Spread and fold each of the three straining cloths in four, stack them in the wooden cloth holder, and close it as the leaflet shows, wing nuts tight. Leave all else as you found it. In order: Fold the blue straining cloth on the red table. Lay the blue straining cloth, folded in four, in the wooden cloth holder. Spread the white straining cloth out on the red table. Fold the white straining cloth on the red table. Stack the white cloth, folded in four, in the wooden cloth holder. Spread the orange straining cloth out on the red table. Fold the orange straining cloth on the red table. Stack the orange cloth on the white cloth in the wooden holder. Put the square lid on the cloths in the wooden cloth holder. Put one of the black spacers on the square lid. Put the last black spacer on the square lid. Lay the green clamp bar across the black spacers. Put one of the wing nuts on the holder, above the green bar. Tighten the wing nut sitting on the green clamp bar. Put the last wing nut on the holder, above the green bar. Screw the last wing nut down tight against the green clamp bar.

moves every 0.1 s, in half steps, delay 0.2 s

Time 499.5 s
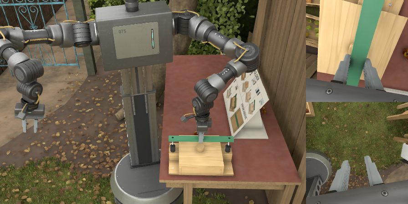C536 R357709498474596495405474481031e334621538 L544756522500600500507500600027e594659545

L500510500
L500506500
L500504500
hold
hold
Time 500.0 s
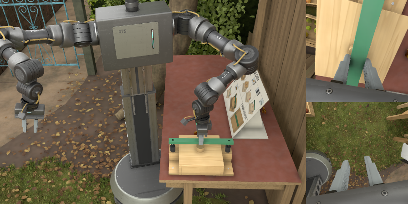C536 R357709498474596495405474481031e334621538 L544759522500600500507500600027e593662545

hold
L500506500
L500512500
L499518501
L499518501
L500518500
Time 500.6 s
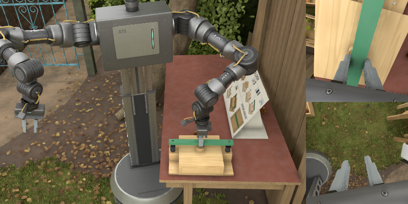C536 R357709498474596495405474481031e334621538 L544761522500600500507500600027e593663545

L500514500
L500512500
L500508500
hold
L499502501
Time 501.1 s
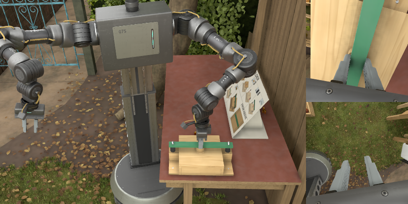C536 R358709498474596495405474481031e334621538 L544765522500600500507500600027e592666545

hold
hold
L500504500
L500502500500498500513
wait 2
L501500501
hold
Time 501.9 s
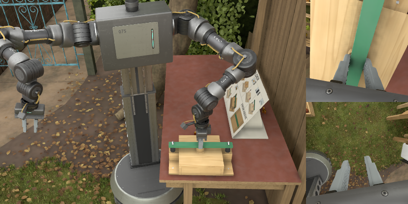C536 R357709498474596495405474481031e334621538 L544766522500600500506500600035e592666545

L500498500
hold
hold
hold
L500488500
L501476501
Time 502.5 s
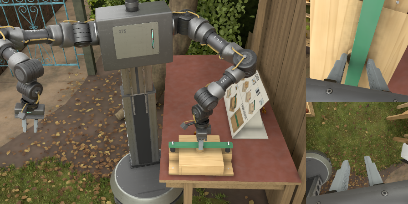C536 R357709498474596495405474481031e334621538 L544766522500600500506500600040e592666545

L502468504
L502468513500498500500
L502472541500490500500
L505482571500480500500e529490522
L506494589500474500500
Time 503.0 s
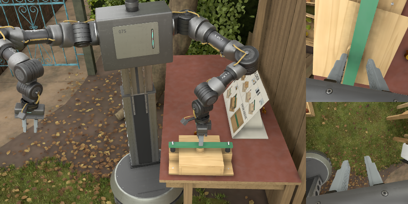C536 R357709498474596495405474481031e334621538 L544759524500600500505500600040e594663545

L507502592500470500500
L505514596500466500500
L507524595501464501500
L505532588501464501500
L505536579500466500500
